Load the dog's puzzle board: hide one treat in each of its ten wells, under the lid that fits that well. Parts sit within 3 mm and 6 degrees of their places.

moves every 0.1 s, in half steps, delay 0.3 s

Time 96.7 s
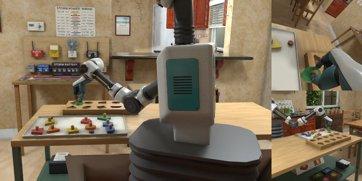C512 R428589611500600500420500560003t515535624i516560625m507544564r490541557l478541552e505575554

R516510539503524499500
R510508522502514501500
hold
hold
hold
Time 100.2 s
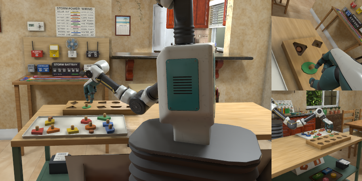C512 R441592617500600500433499575015t516526624i515569625m507543572r490540565l479539558e516581558

R574510422498458499500
R560522434498466499500
R542528451496476498500
R527526468496482498500
R514516482
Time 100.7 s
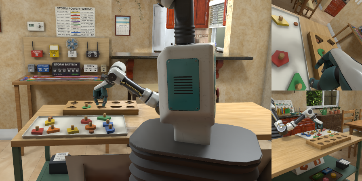C512 R459595599500600502412499548015t516526624i515569625m507543574r490540566l479539559e549584567

R506506492
hold
hold
hold
hold
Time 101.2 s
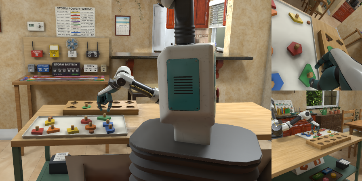C512 R462599595500600500409500541015t516526624i515569625m507543574r490540566l479539559e557581569

R500514500
R499532502
R500538500
R501526498t500504500i500495500
R499514497
R499506497i500495500
R501500498t499503500i500495500
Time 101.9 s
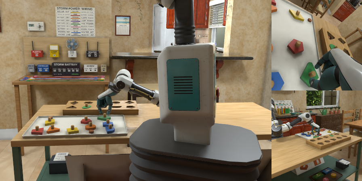C512 R462604596500600500409501541015t516526624i515569625m507543574r490540566l479539559e557584566

Rt499503500i500495500
Ri501495500
Rt500503500i501494500
Rt500501500i500497499
R499490497t501507498i501493497m500500499r500500499l500500499
